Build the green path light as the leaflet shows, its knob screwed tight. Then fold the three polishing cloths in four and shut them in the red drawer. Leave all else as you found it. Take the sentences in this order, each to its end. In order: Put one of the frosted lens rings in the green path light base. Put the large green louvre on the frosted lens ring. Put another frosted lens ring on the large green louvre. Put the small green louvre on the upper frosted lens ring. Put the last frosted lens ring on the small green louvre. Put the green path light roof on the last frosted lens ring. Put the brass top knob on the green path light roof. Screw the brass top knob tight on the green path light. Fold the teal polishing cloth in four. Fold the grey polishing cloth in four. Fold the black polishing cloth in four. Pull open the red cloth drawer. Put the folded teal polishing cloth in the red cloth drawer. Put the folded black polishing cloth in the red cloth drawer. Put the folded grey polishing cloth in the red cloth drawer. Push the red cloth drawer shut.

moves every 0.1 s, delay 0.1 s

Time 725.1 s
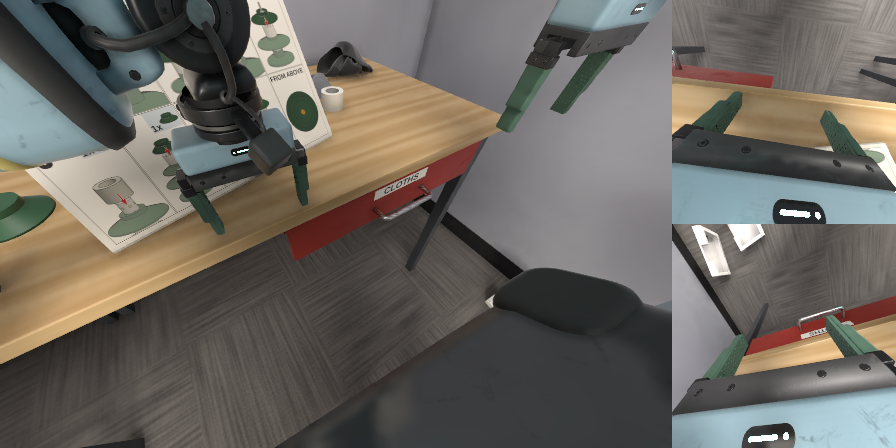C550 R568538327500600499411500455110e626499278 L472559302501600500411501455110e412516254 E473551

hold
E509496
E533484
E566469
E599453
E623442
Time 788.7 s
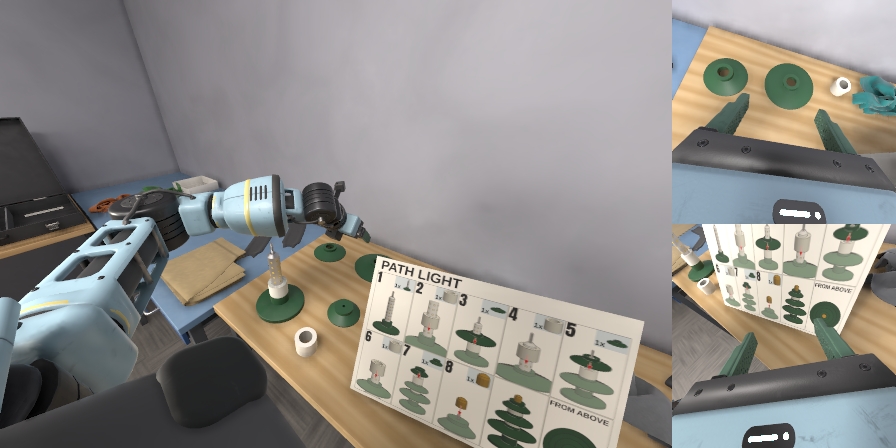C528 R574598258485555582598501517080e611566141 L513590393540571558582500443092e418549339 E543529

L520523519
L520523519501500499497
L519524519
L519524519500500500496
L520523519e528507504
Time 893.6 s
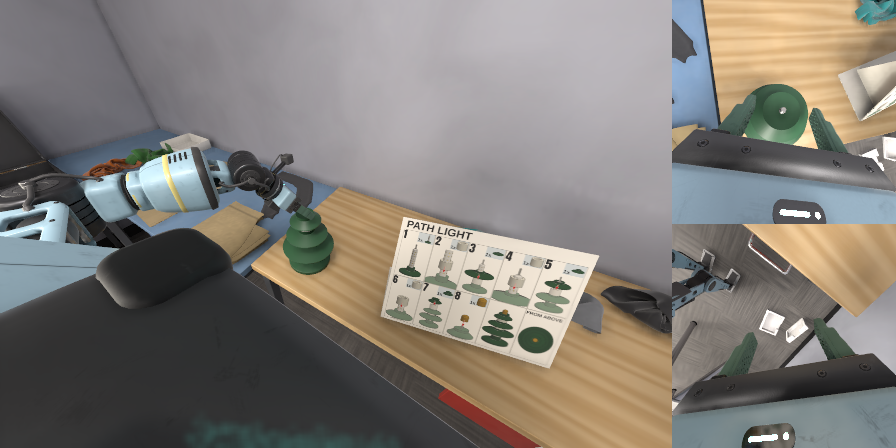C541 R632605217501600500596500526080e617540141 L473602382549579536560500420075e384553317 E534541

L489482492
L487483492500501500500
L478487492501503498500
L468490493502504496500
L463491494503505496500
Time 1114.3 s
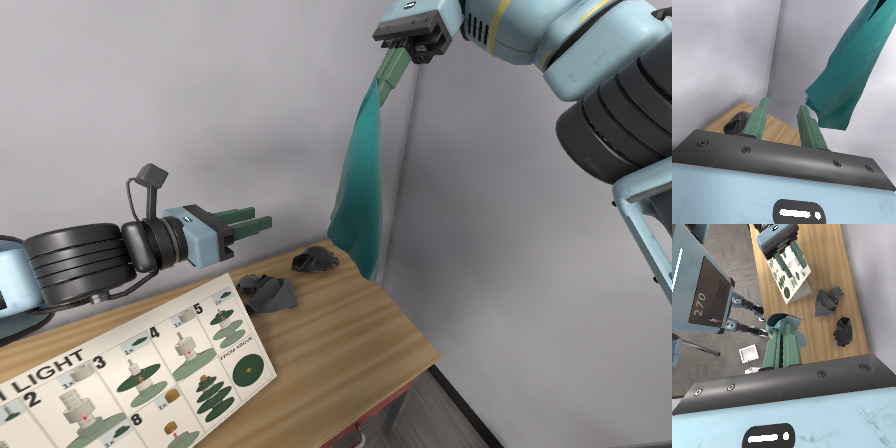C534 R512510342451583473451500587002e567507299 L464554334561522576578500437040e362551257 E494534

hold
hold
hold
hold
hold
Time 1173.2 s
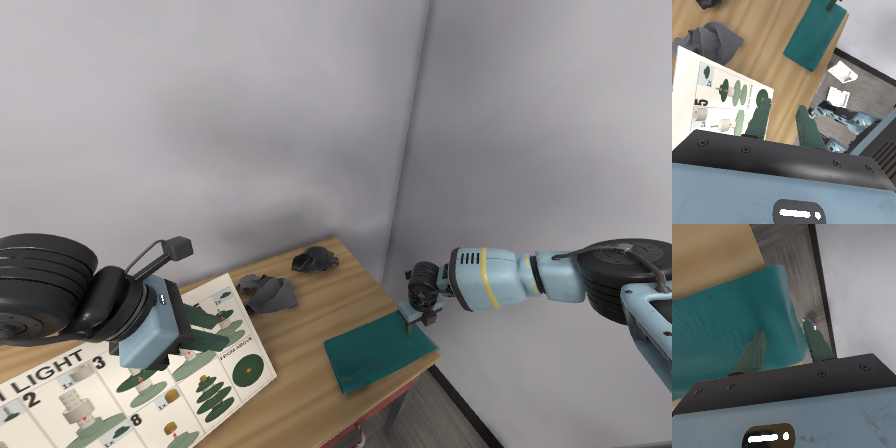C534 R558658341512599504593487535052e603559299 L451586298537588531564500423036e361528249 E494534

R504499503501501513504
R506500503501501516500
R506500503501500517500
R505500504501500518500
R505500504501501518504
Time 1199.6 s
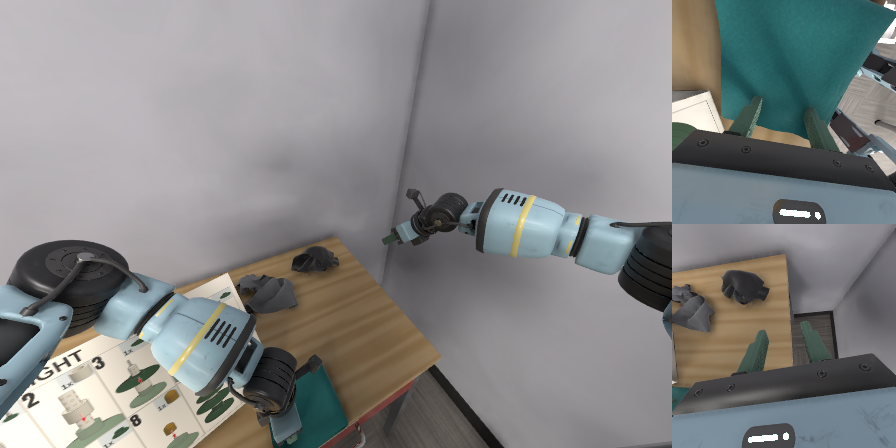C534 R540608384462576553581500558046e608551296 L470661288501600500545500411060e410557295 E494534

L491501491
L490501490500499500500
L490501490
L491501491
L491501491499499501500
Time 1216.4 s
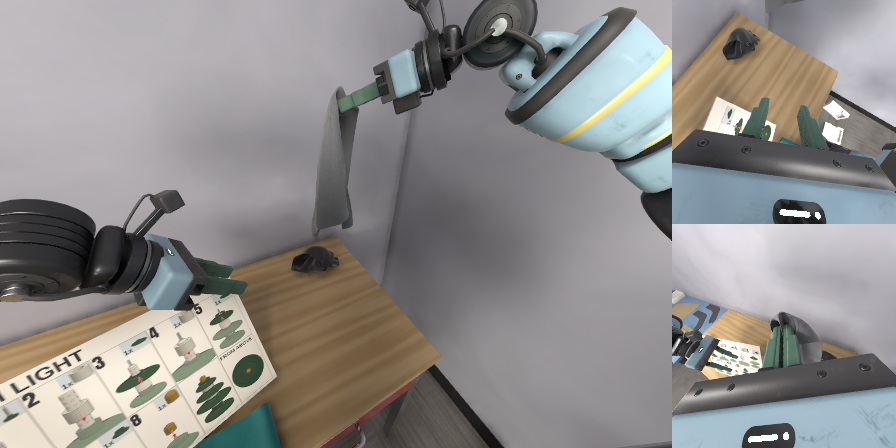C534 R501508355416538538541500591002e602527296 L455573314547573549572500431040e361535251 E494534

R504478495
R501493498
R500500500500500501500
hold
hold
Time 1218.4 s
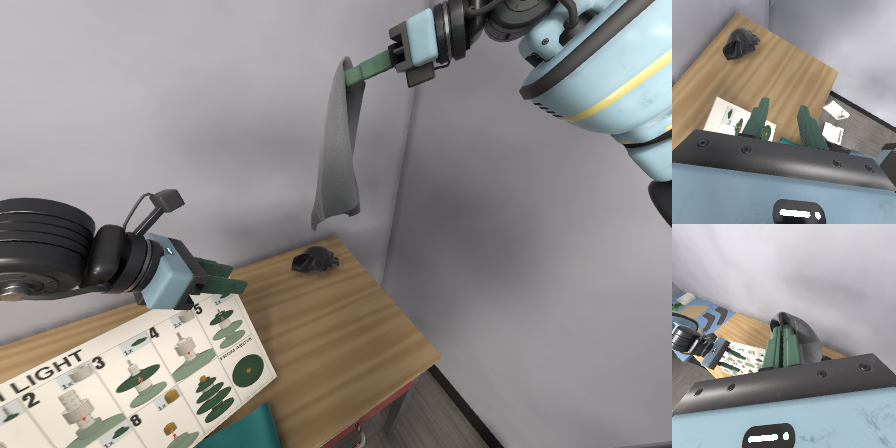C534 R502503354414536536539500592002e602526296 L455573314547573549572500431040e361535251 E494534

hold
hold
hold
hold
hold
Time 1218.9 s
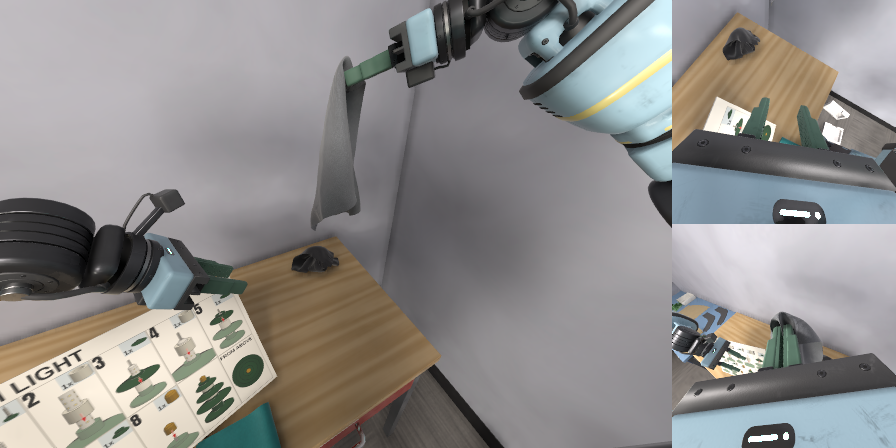C534 R502503354414536536539500592002e602526296 L455573314547573549572500431040e361535251 E494534

hold
hold
hold
hold
hold
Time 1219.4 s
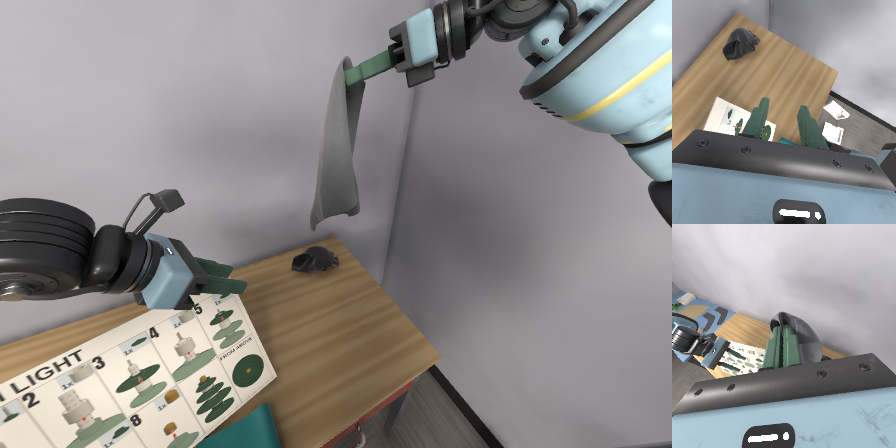C534 R502503354414536536539500592002e602526296 L455573314547573549572500431040e361535251 E494534

hold
hold
hold
hold
R505487497
R511475493
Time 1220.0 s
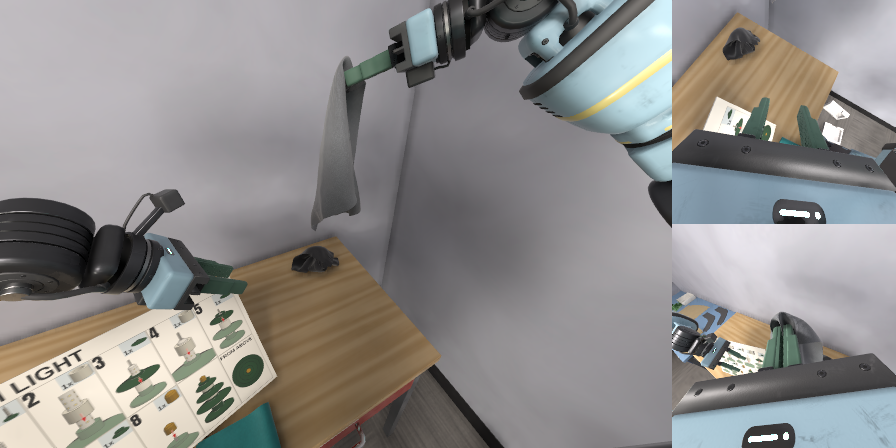C534 R503501354414536536539500592002e601525296 L455573314547573549572500431040e361535251 E494534

R514469491
R514471492
R513471492e500484493
R513470492
R513470492
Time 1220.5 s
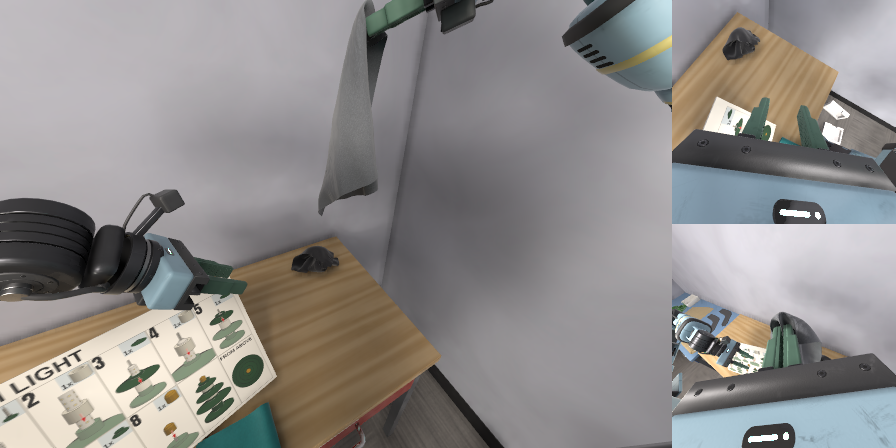C534 R510484349414537536539500592002e601517292 L455573314547573549572500431040e361535251 E494534

R513471492
R513471492
R513471492
R513471492
R513471492
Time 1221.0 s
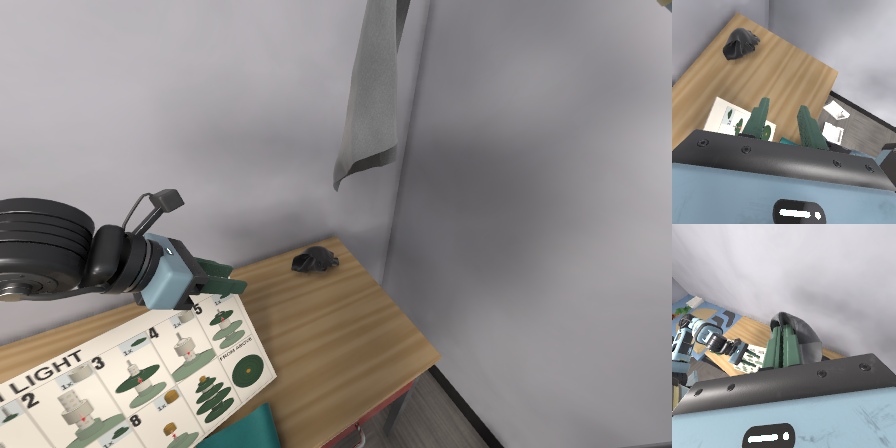C534 R518468345414537536539500592002e598508289 L455573314547573549572500431040e361535251 E494534

R513471492
R512473493
R507483496
hold
hold
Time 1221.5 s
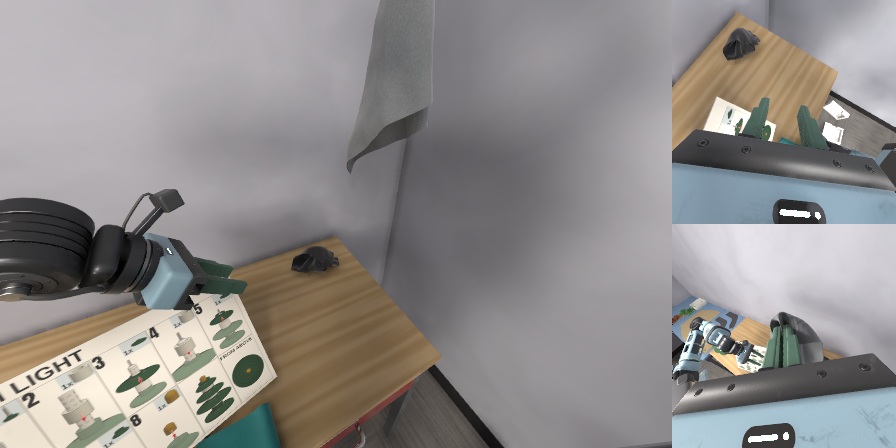C534 R522458342414537536539500592002e595502287 L455573314547573549572500431040e361535251 E494534

R500500500
hold
hold
hold
hold
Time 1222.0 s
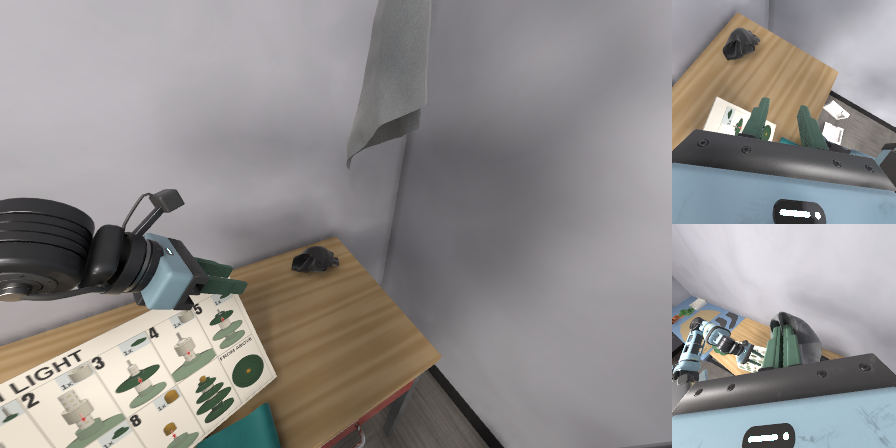C534 R522458342414537536539500592002e595502287 L455573314547573549572500431040e361535251 E494534

hold
hold
hold
hold
hold
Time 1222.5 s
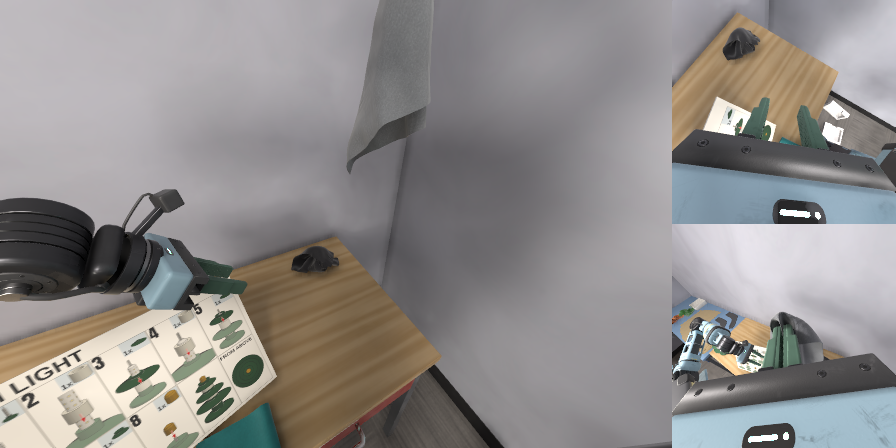C534 R522458342414537536539500592002e595502287 L455573314547573549572500431040e361535251 E494534

hold
hold
hold
hold
hold
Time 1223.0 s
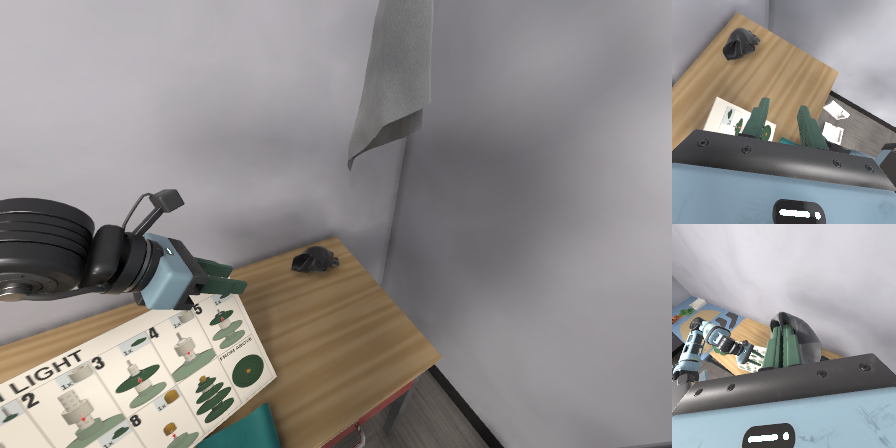C534 R522458342414537536539500592002e595502287 L455573314547573549572500431040e361535251 E494534

hold
hold
hold
hold
hold
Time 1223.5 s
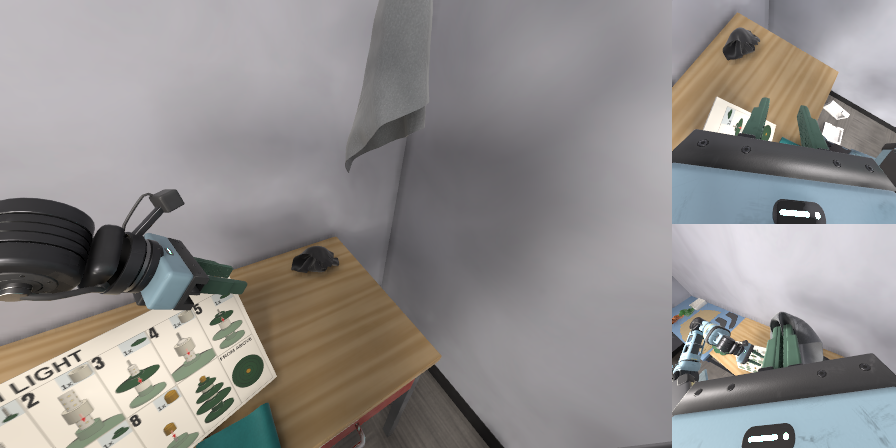C534 R522458342414537536539500592002e595502287 L455573314547573549572500431040e361535251 E494534

hold
hold
hold
hold
hold
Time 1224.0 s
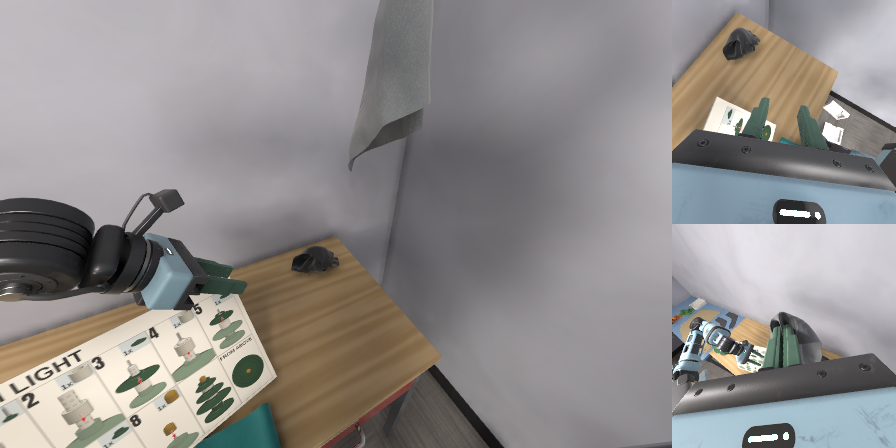C534 R522458342414537536539500592002e595502287 L455573314547573549572500431040e361535251 E494534

hold
hold
hold
hold
hold
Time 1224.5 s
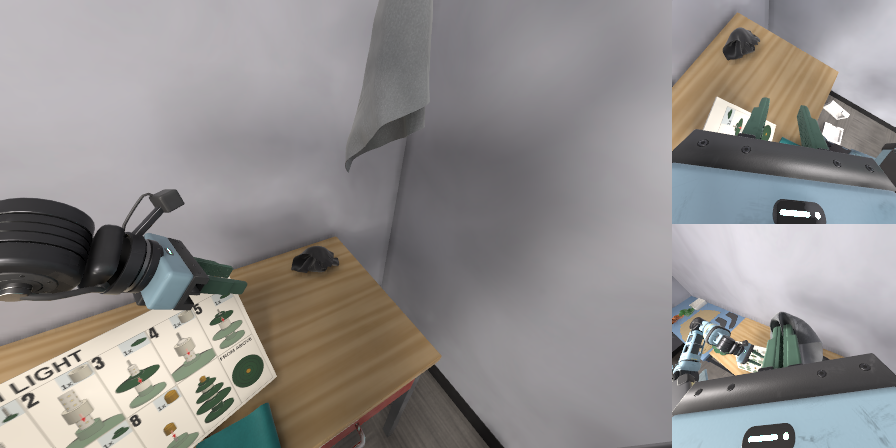C534 R522458342414537536539500592002e595502287 L455573314547573549572500431040e361535251 E494534

hold
hold
hold
hold
hold
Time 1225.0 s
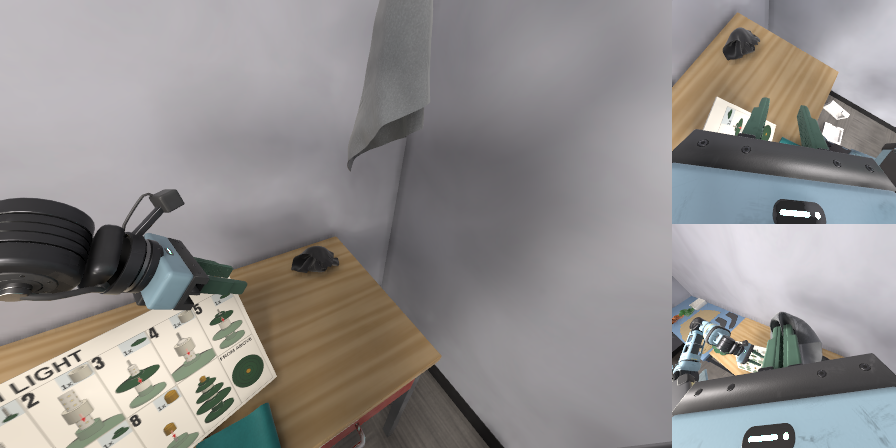C534 R522458342414537536539500592002e595502287 L455573314547573549572500431040e361535251 E494534

hold
hold
hold
hold
hold
hold
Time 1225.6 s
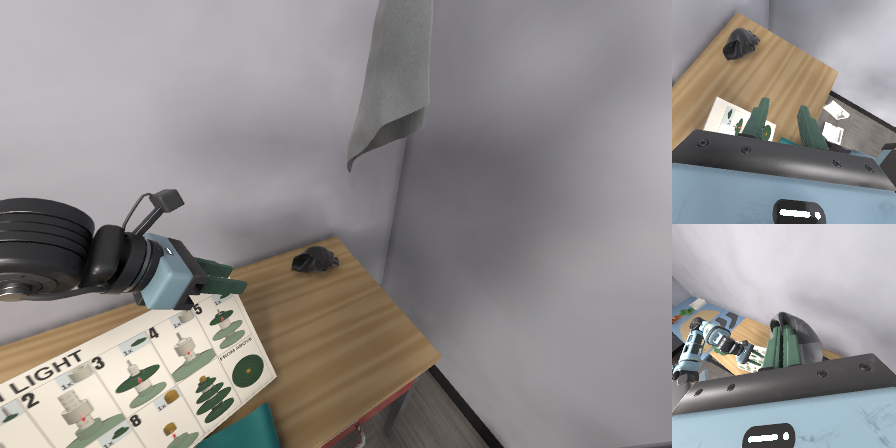C534 R522458342414537536539500592002e595502287 L455573314547573549572500431040e361535251 E494534

hold
hold
hold
L502500500
L510499500501504497500
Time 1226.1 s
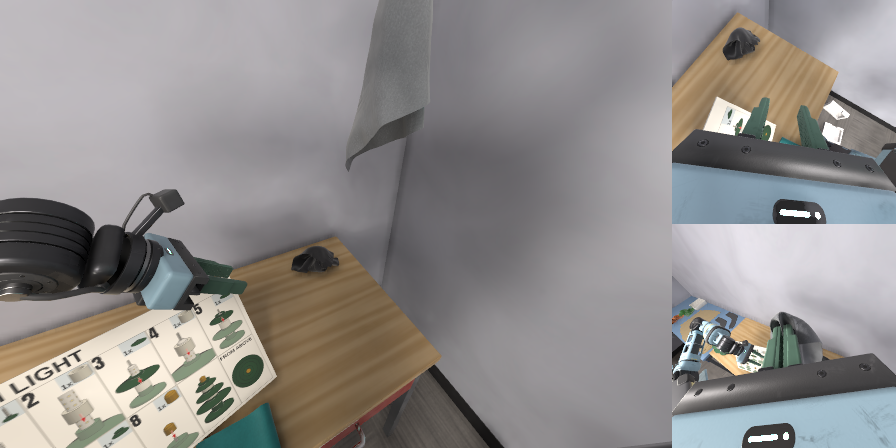C534 R522458342414537536539500592002e595502287 L456573314547573549572500431040e361535252 E494534

L518498501501507495500
L521498501501508494500
L522498501502509493500
L521496501503509493500
L520496500502508493500
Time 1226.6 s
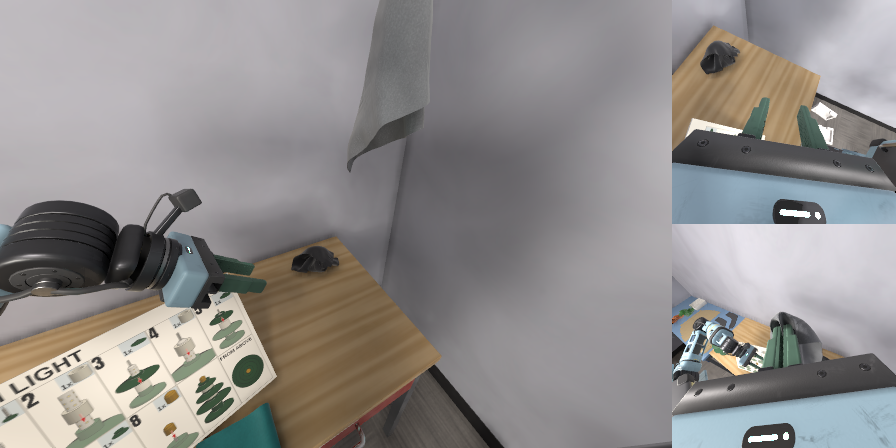C534 R522458342414537536539500592002e595502287 L467572314562565543560495420040e363537256 E494534

L520496500502507493500
L520495501503507492500e506502509
L519494501503507492500
L518494501503506493500
L518495501503506493500
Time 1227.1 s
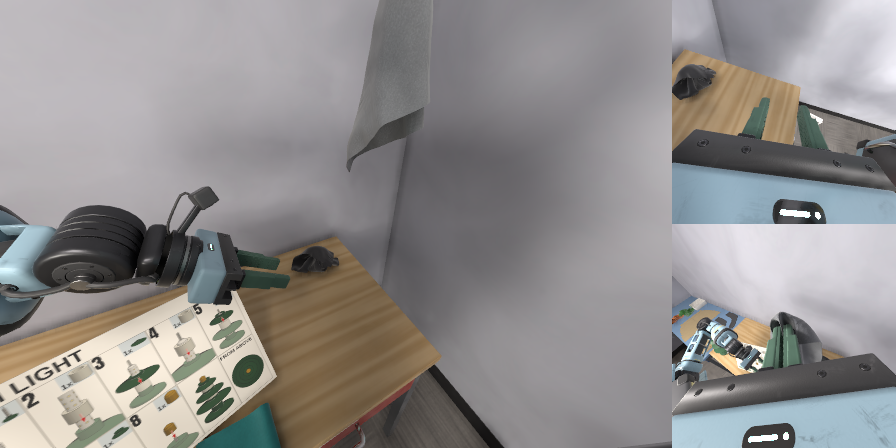C534 R522458342414537536539500592002e595502287 L477569314576554537548492413040e366539261 E494534

L519494501503506492500
L523490502504507489500
L528486503506508486500
L528485505508507484500e511512515
L526484506508505484500
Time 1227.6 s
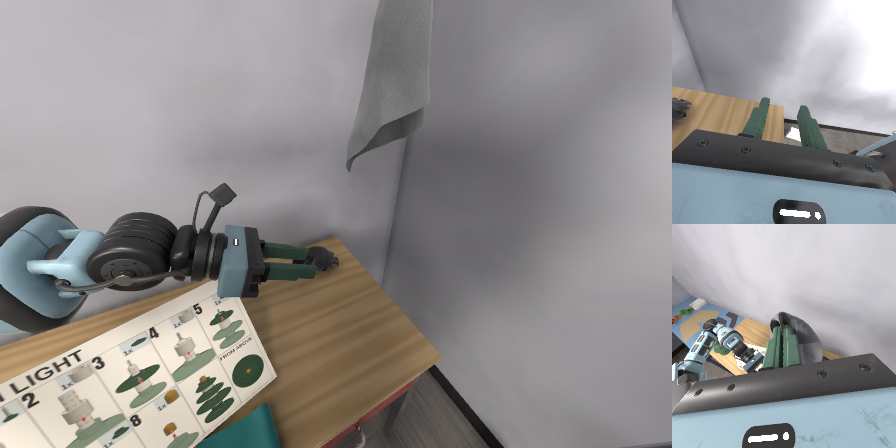C534 R522458342414537536539500592002e595502287 L491563316590532530534491406040e370544269 E494534

L523484507508503484500
L521484508508502484500
L519484510509501484500
L517484511509500484500
L513486512508497485500
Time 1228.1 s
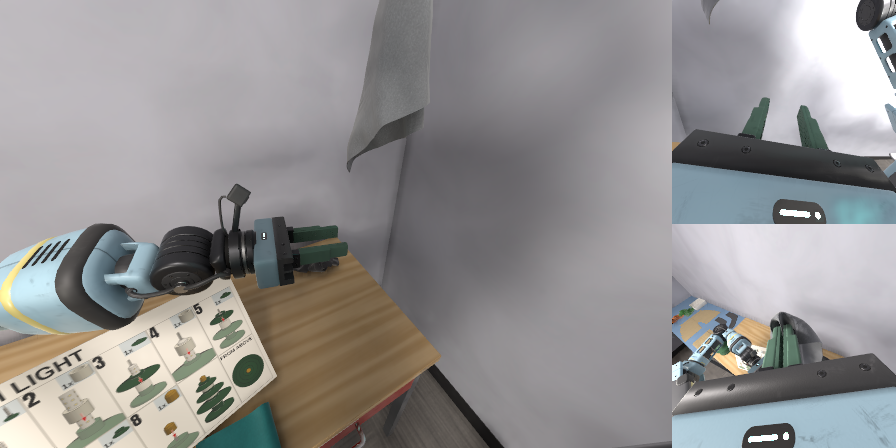C534 R522458342414537536539500592002e595502287 L502554320596500529529497404040e378560276 E494534

L509486514509495485500
L506487515509493485500
L504488515508493487500
L502494510504495492500
hold
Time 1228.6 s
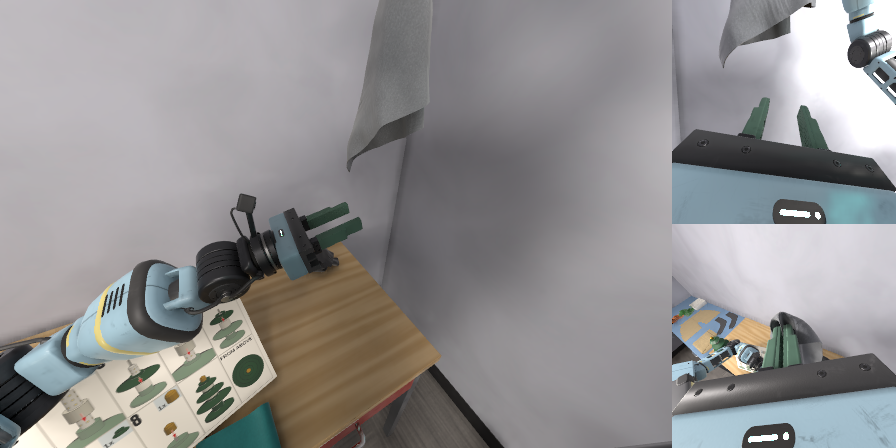C534 R522458342414537536539500592002e595502287 L505548327589474537539502408040e391589275 E494534

hold
hold
L500500500
hold
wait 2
L498493497502501496500
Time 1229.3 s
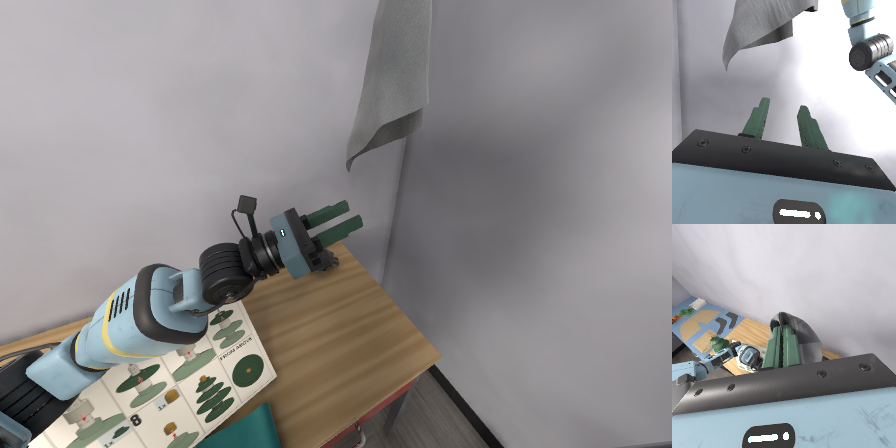C534 R522458342414537536539500592002e595502287 L506548327589474537539502408040e392590275 E494534

L496486494504502493500
L495484493504502492500
L495483493504502491500
L495483493504502491500
L494483493504502491500
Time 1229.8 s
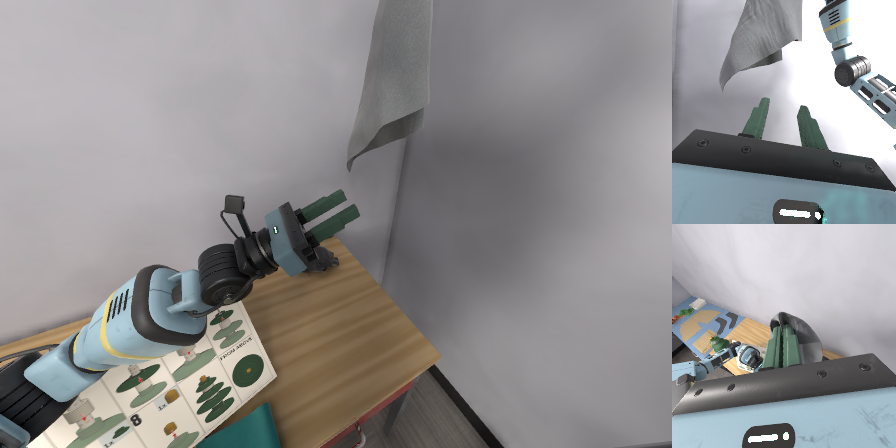C534 R522458342414537536539500592002e595502287 L503540324585458532536503407040e391590275 E494534

L494484493505503491500e501501501
L495485494504503492500e502501501
L498491496502501495500e502501501
L499496498501500498500e501500500
hold
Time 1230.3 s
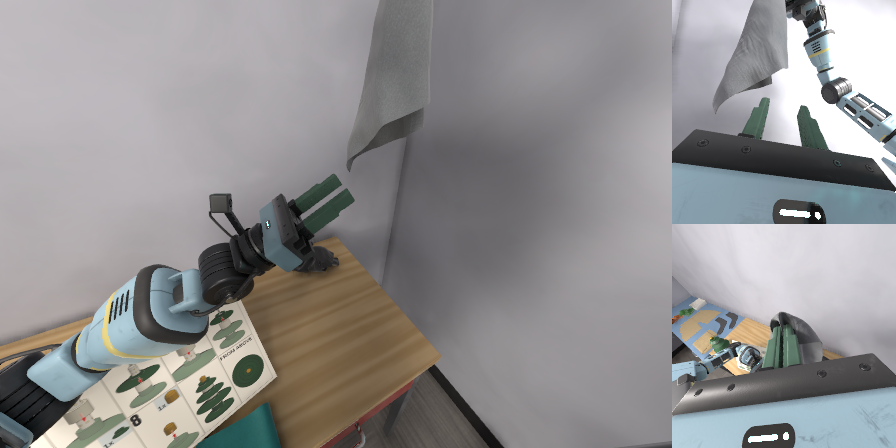C534 R522458342414537536539500592002e595502287 L501534321581447526534504406040e392590275 E494534

hold
hold
Le498496502
L501500500e495490503
Le493486504
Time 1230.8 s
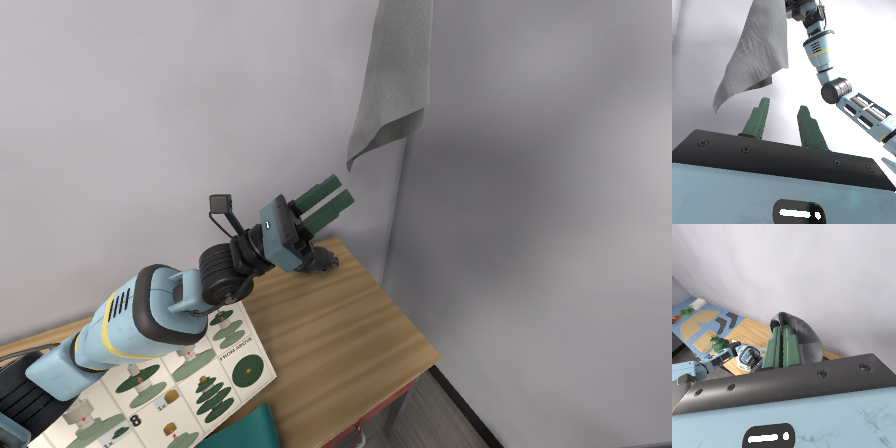C534 R522458342414537536539500592002e595502287 L501534321581447526533504406040e391588275 E494534

Le492483504
L500501500e491480505
Le490476506
Le491473506
L500500500e492470506
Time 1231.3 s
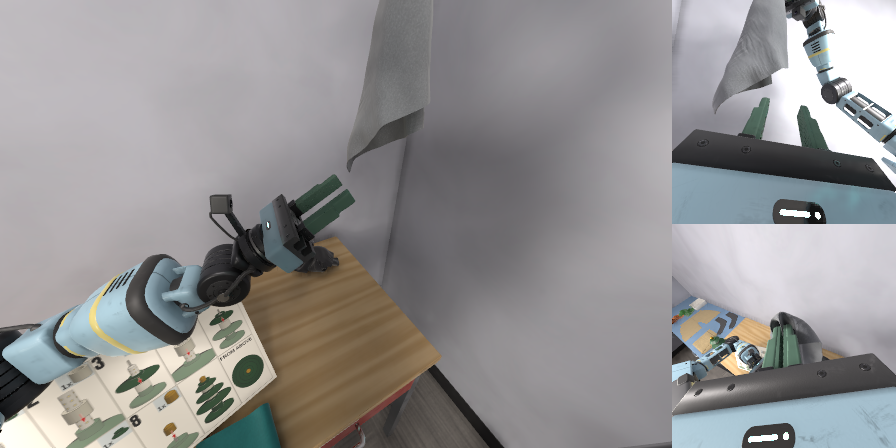C534 R522458342414537536539500592002e595502287 L501534321581447526534504406040e386577278 E494534

Le493468506
Le495468506
Le496467505
Le498465505
L500500500e500465505
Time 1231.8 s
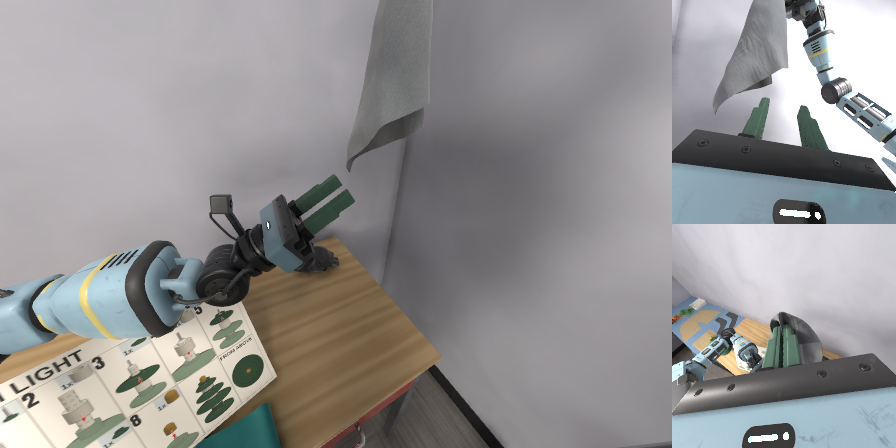C534 R522458342414537536539500592002e595502287 L501534321580447526533505406040e384559281 E494534

Le502465505
Le504465504
L500500501e504473502
Le503487501
hold
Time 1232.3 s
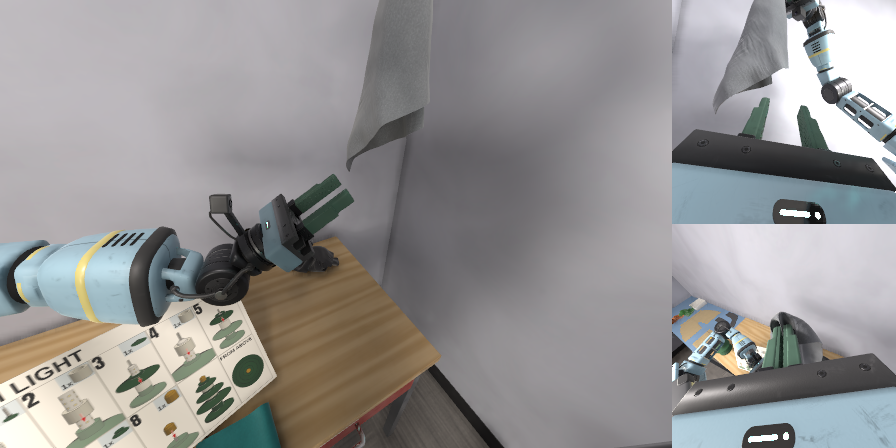C534 R522458342414537536539500592002e595502287 L501534321581447526533505406040e385544283 E494534

hold
hold
hold
L499505507500494499500
L498510514500488498500
L498512517500485498500
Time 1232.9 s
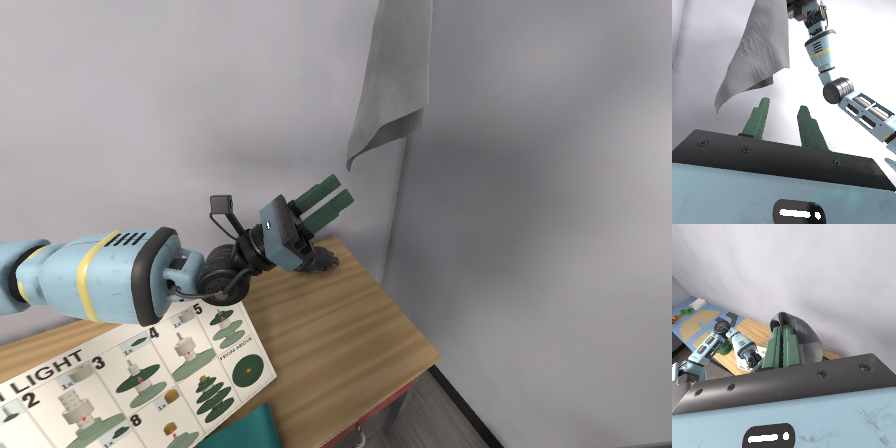C534 R522458342414537536539500592002e595502287 L501535324578446531539504408040e386547284 E494534

L498511518501485498500
L498511517501486497500
L498511517501486497500e512512508
L497511517501486497500e513511508
L497511517501486497500
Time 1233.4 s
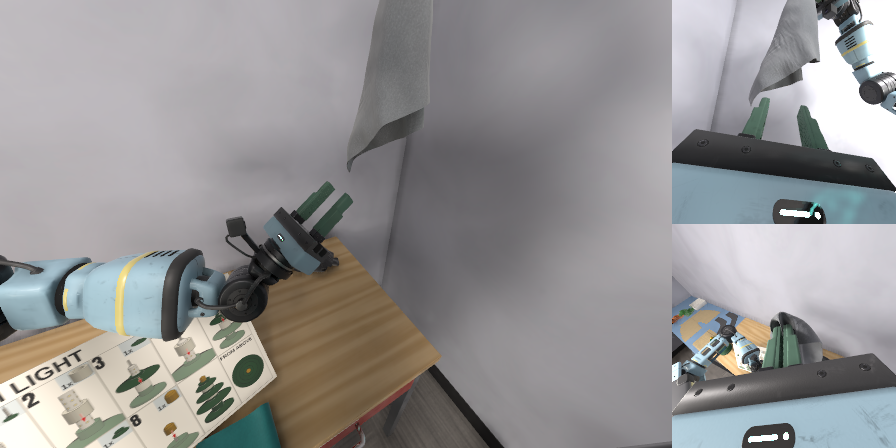C534 R522458342414537536539500592002e595502287 L500541333565442549563503422040e392554288 E494534

L497511517501485497500
L497511516500485498500
L497512516500486498500
L497510514501487497500
L498506509501492498500
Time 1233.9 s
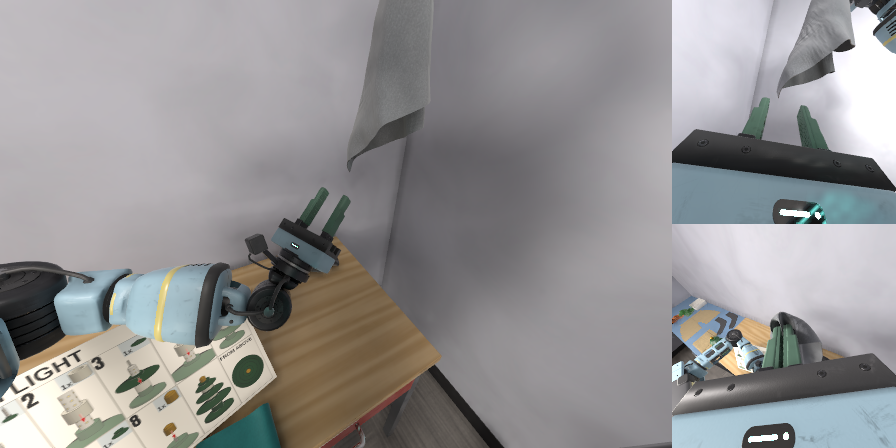C534 R522458342414537536539500592002e595502287 L498547342546438564581501442040e400563291 E494534

hold
hold
hold
hold
hold
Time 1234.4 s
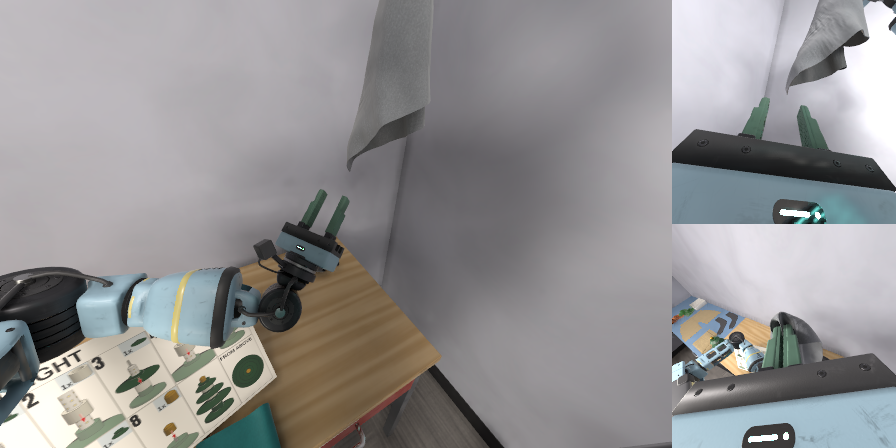C534 R522458342414537536539500592002e595502287 L498548343543437565584500446040e401564291 E494534

hold
hold
L505493505
L509486511e510490506
L511483513500499500500e512488506
L510483512e511490506
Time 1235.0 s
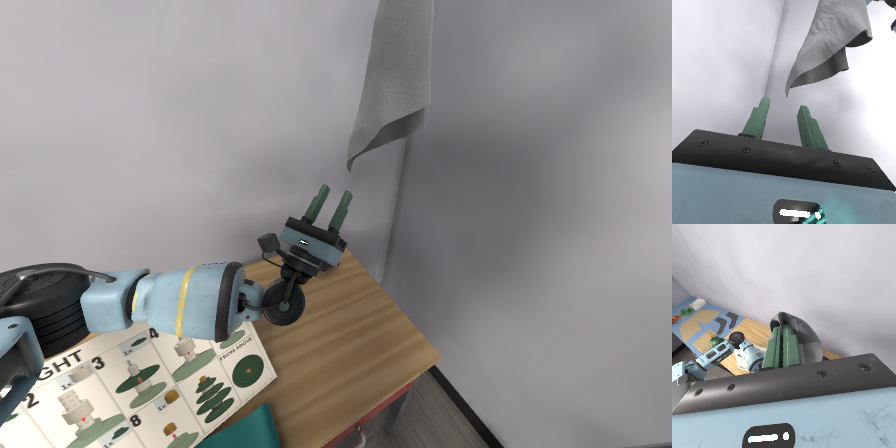C534 R522458342414537536539500592002e595502287 L500545346542437565584500446040e404561293 E494534

L510484511e511491505
L509485512500500500497
L508486510
L506492508499500500496
L505493507
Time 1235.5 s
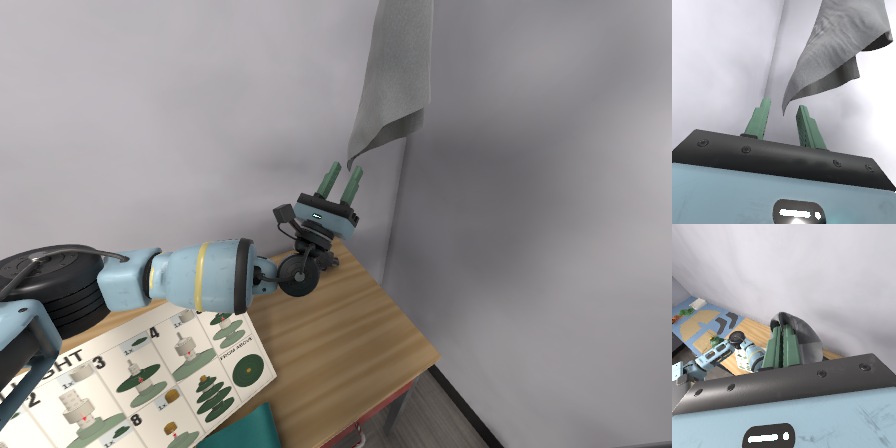C534 R522458342414537536539500592002e595502287 L505537352542437566584500446034e409557295 E494534

L504493507500500500500
L502496504
hold
R500500500 L500500500
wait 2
L500500500500500500466
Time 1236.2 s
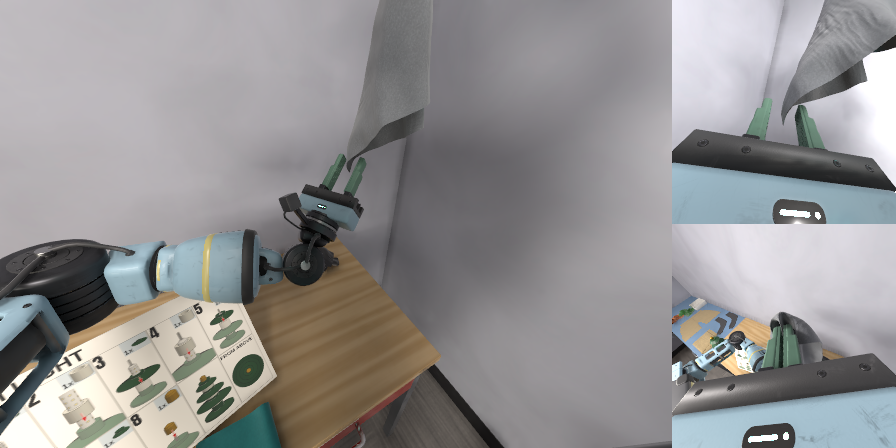C534 R522458342414537536539500592002e595502287 L506535355542437566584500446034e411556296 E494534

hold
hold
hold
hold
hold
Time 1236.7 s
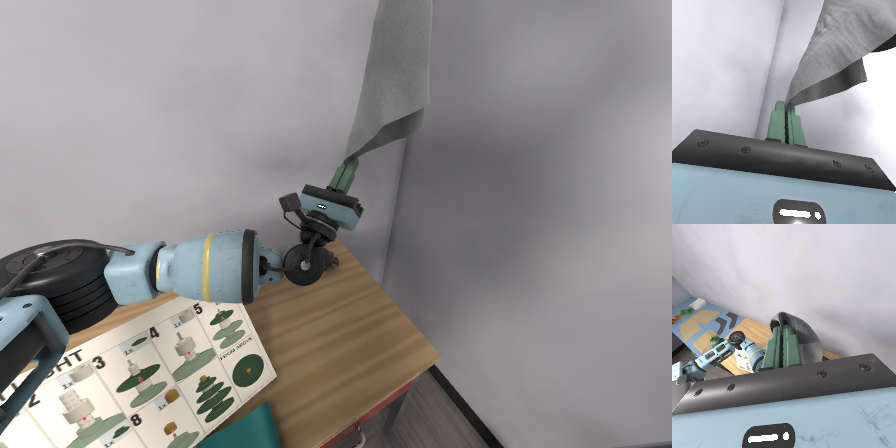C534 R522458342414537536539500592002e595502287 L506535355542437566584500446002e411556296 E494534

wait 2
R502505503500499500500 L499499498498503503500
R504509506500497499500 L497497497495506506500
R505511508500497499500 L495496497494507508500
R504511507500497499500 L495495496494508508500
R504511507499498499500 L496496496494508508500
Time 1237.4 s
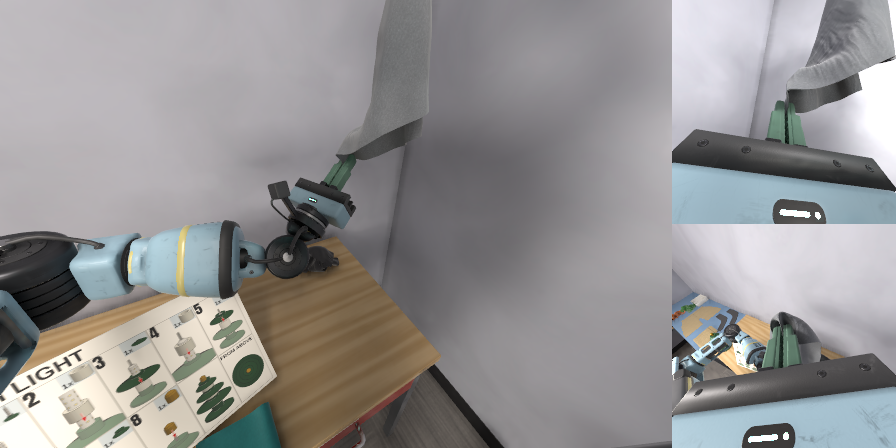C534 R524462345413538533535499594002e595504288 L505533353554448566578503438002e402550293 E494534

R505511507499498499500 L497496496494508508500
R505512507500497499500 L496496496494508508500
R505512507500497499500 L496496496494508508500
R504511507499498498500 L496497496494507508500
R504510507499498498500 L495497496494507507500e486480490
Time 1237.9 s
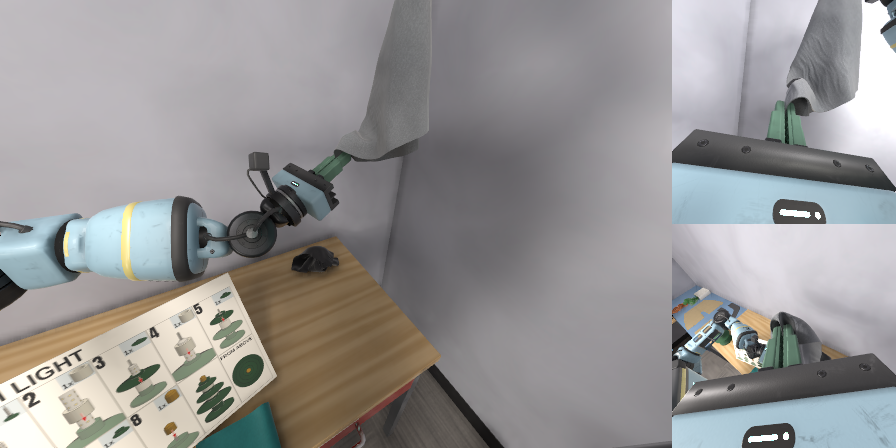C534 R527468349413540529531500595002e596507290 L503531351570464562568507427002e393541288 E494534

R504511507500497499500 L495496495494508507500e487482489
R505512507500497499500 L495496495493508508500e488486489
R506510506500497499500 L495495495494507508500
R505512507 L496497495494507508500
R504512508499498499500 L495496496494508508500
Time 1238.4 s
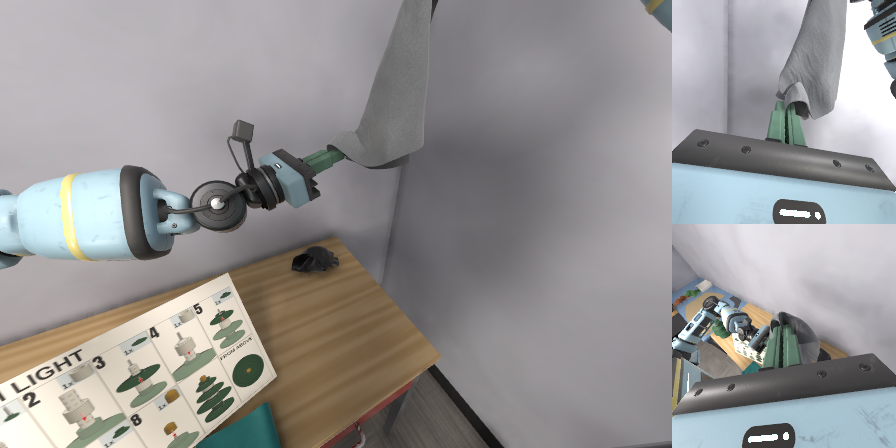C534 R529475353413542524527500596002e596510292 L500529349582482555556506418002e387533282 E494534

R504511507500497499500 L495495496494508507500
R504511507500497499500 L495496495494508507500
R505511507500497498500 L495497495494508508500
R505511507 L495496495494507508500
R504511507499498499500 L495496494494507508500
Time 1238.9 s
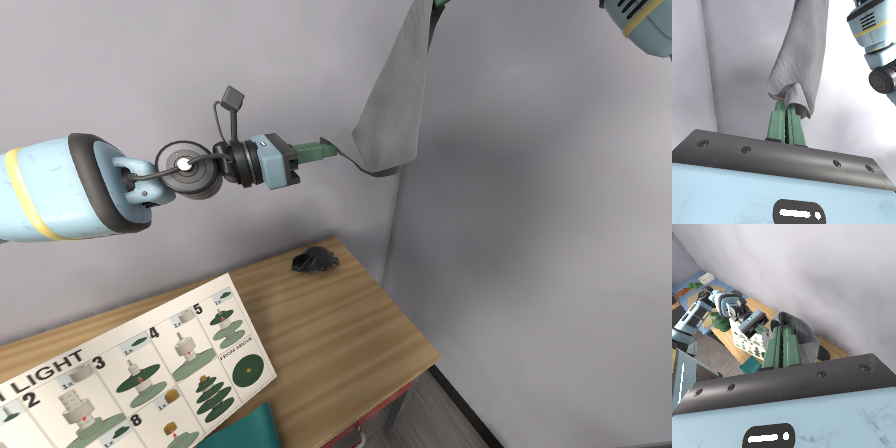C534 R532481356412544520522499598002e595513294 L497527346590500543543503410002e383533280 E494534

R505511507499497499500 L495496495494508507500
R504512506500497499500 L493496495494507507500
R500514504500497498500 L489496494494504509500
R497516502500496497500 L485493493495501511500
R495517500500495496500 L482492493496499512500
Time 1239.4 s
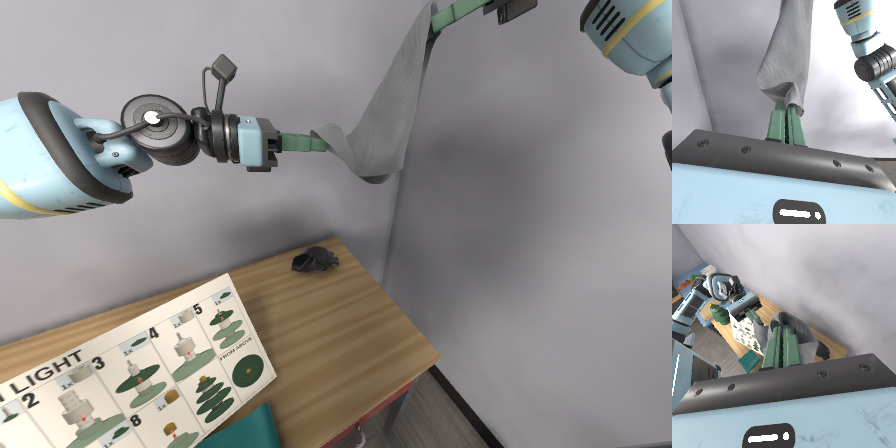C534 R533488359413547515516499599002e593515296 L492524343592520534535499406002e382528277 E494534

R495518500499495496500 L482493494495498512500
R495518500500496496500 L482493494495498512500
R496518501500496496500 L482493494495499511500
R496518501500496496500 L482492493495499511500
R495518500500495496500 L482493493495499512500
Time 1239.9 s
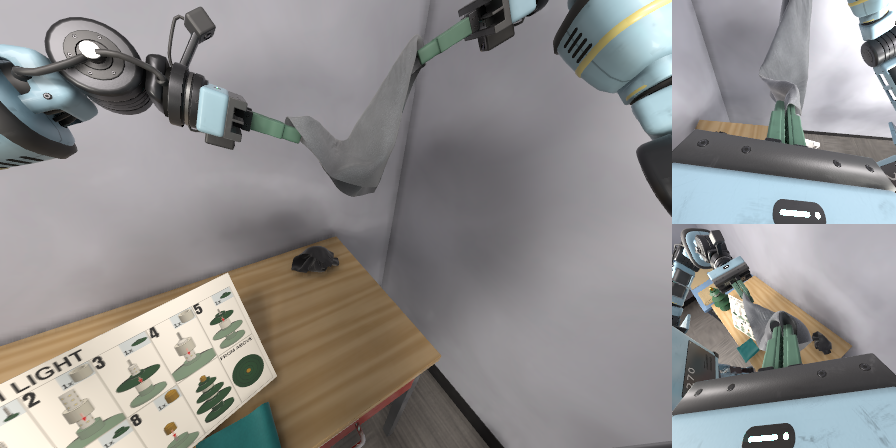C534 R530498360416553507508499600002e592518298 L482520340584542534538499407002e380516270 E494534

R495517500500495496500 L482493493495499512500
R496517501499496496500 L482492493495499512500
R496518501499496496500 L482492494495499511500
R495518500500495497500 L482492494495499511500
R495518500500495497500 L482492493495499512500
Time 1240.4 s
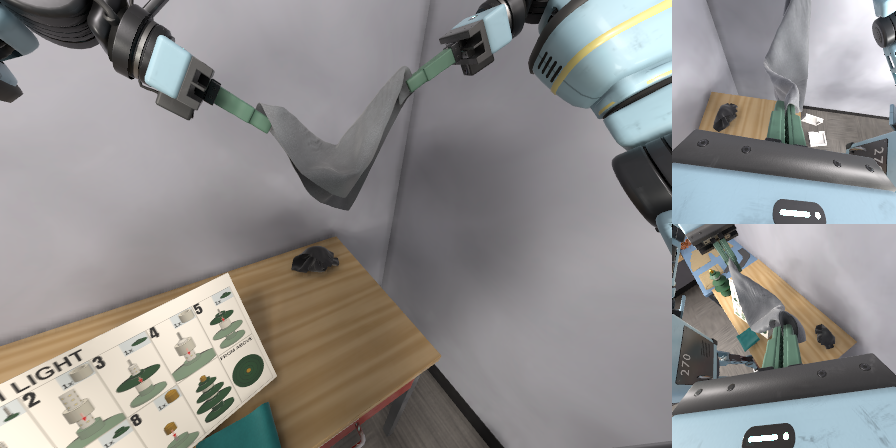C534 R528508360419559500500499600002e590521300 L471516336572562531540499408002e382508266 E494534

R496517500500496496500 L481492493495498512500
R496517501500496496500 L481492493495498511500
R496517501500496496500 L481492493496499511500
R495518501500496496500 L481492493495499512500e510484496
R496517500500495497500 L483492494495499511500e512484496
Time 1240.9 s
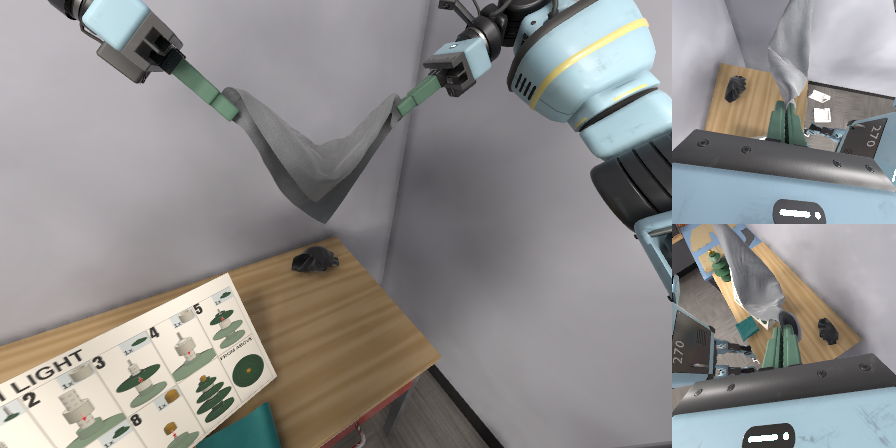C534 R525517360424565494492500600002e588524302 L461511332556579526543500410002e386501263 E494534

R498510500500497498500 L490494496497499507500
hold
hold
hold
hold
